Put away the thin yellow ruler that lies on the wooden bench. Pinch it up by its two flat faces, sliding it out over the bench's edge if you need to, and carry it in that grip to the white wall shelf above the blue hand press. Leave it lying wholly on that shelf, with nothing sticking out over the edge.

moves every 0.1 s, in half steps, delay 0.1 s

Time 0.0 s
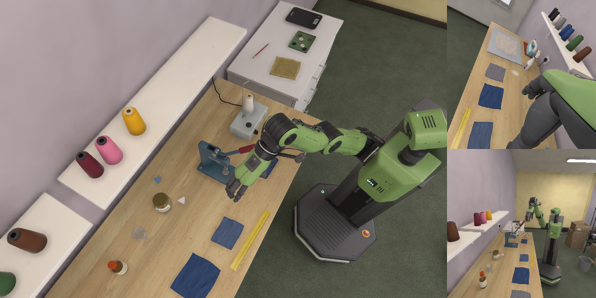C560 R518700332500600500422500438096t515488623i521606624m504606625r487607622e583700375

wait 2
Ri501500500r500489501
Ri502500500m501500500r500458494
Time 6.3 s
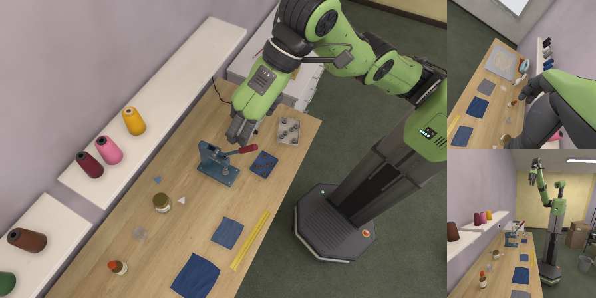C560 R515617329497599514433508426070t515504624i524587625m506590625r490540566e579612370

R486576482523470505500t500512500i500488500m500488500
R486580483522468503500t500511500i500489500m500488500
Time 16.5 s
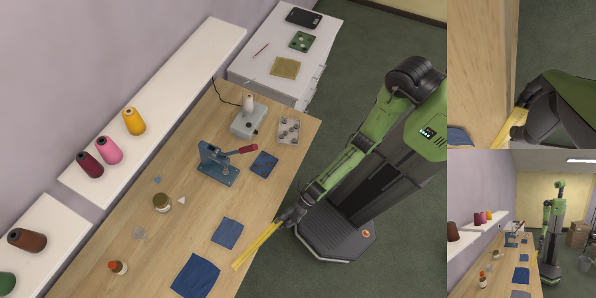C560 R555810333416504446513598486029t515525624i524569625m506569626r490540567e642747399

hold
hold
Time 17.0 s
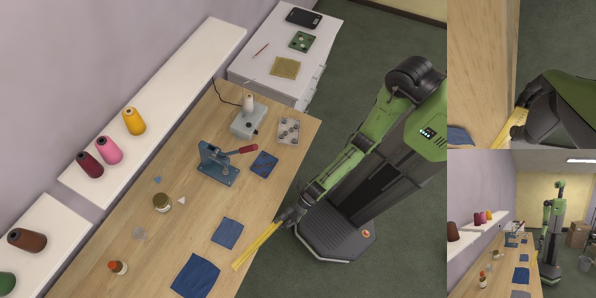C560 R554810333416504446513598486027t515526624i524568625m506567626r490540567e641747399

Rt500504500i500495500m500494500
Rt500504500i500495500m500494500
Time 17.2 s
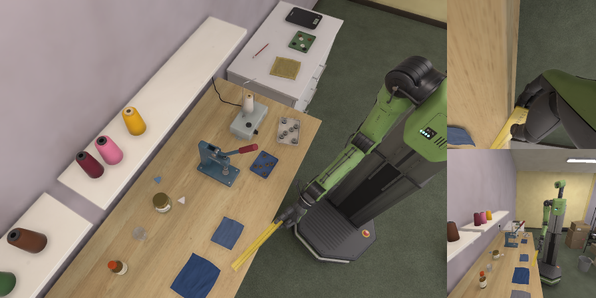C560 R554810333416504446513598486020t515529624i524564625m506564626r490540567e641747399

Rt500504500i500495500m500494500
Rt500504500i500495500m500494499
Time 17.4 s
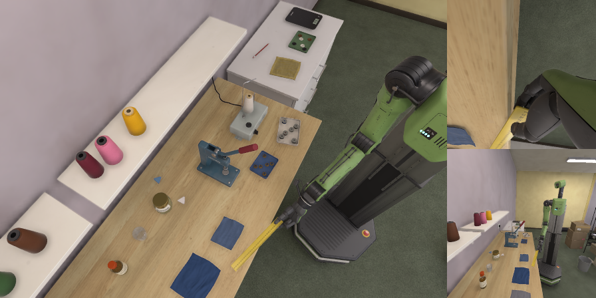C560 R554810333416504446513598486014t515531624i524561625m506559626r490540567e641747399

Rt500504500i500495500m500494499
Rt500504500i500495500m500495500
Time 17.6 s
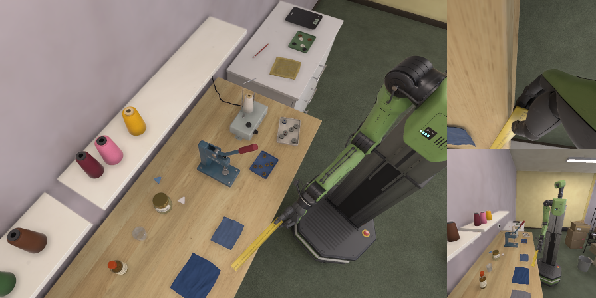C560 R554810333416504446513598486008t515533624i524558625m506556625r490540567e641747399

Rt500504500i500495500m500495500
Rt500504500i500495500
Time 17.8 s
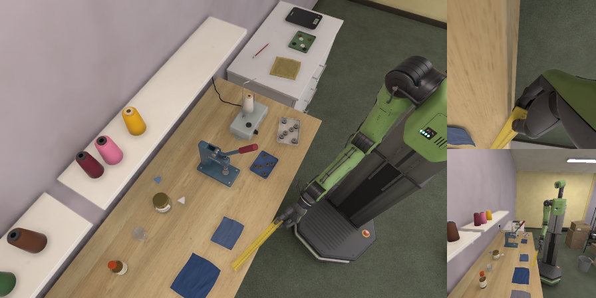C560 R554810333416504446513598486003t515536624i524555626m506553626r490540567e641747399

Rt500503499i500498499m500499499
Rt501514495i498494497m500494496r500500498
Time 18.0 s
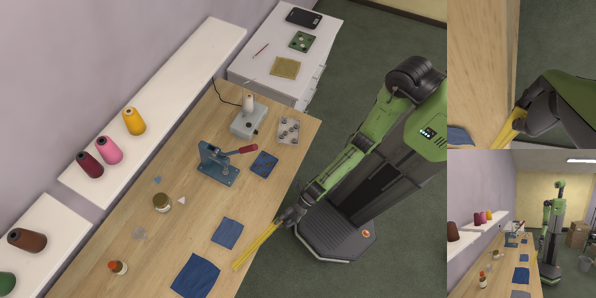C560 R554810333416504446513598486001t515536625i524552626m506552626r490540567e641747399

Rt502524489i497490495m499489493r500500497
Rt503528487i497488494m499486492r500500497
